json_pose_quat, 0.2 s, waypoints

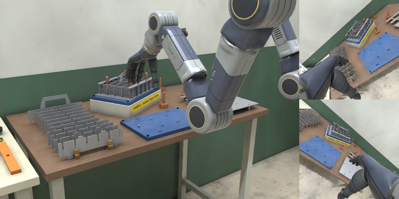R 466 -176 307, 0 0 -100, 100 0 0, 96, tips 15 -12 123, 21 106 124, 4 106 125, -13 107 122, -28 104 102. L 523 198 241, 0 0 -100, -100 0 0, 96, tips 15 12 123, 21 -106 124, 4 -106 125, -13 -107 122, -28 -104 102. Base. Camera -339 771 505, 79 -54 -30, -56 -83 0
{"right": {"position": [0.466, -0.176, 0.307], "rotation": [0.001, -0.707, -0.707, 0.000], "gripper": 0.096, "thumb": [0.015, -0.012, 0.123], "index": [0.021, 0.106, 0.124], "middle": [0.004, 0.106, 0.125], "ring": [-0.013, 0.107, 0.122], "little": [-0.028, 0.104, 0.102]}, "left": {"position": [0.523, 0.198, 0.241], "rotation": [0.001, 0.707, -0.707, 0.000], "gripper": 0.096, "thumb": [0.015, 0.012, 0.123], "index": [0.021, -0.106, 0.124], "middle": [0.004, -0.106, 0.125], "ring": [-0.013, -0.107, 0.122], "little": [-0.028, -0.104, 0.102]}, "base": [0.000, 0.000, 0.000]}

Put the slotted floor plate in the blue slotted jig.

{"right": {"position": [0.466, -0.177, 0.307]}, "left": {"position": [0.522, 0.198, 0.240]}, "base": [0.047, 0.001, 0.000]}
